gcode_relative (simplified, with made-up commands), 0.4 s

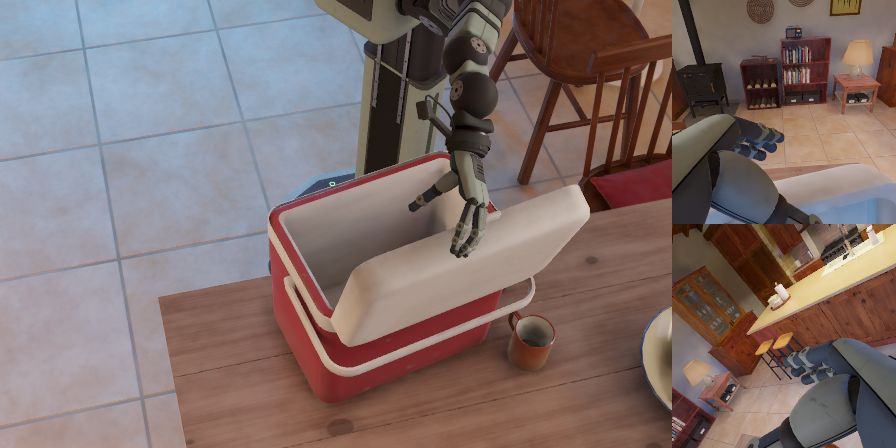R 434 1 764, 41 91 -10, 89 -42 -16, 81, tips 13 -10 103, 18 89 104, 3 90 105, -11 90 102. L 613 612 613, 72 -11 -69, -22 -97 -7, 81, tips 13 11 103, 18 -89 104, 3 -90 105, -11 -90 102. Camera 1388 1081 1727, -48 -40 -78, -68 73 4

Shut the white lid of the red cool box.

T1 G91 G1 X-0.1 Y0.1 Z0.1
T2 G91 G1 X-35.9 Y40.2 Z-31.9 A-5.5 B6.8 C-1.7 S80.6
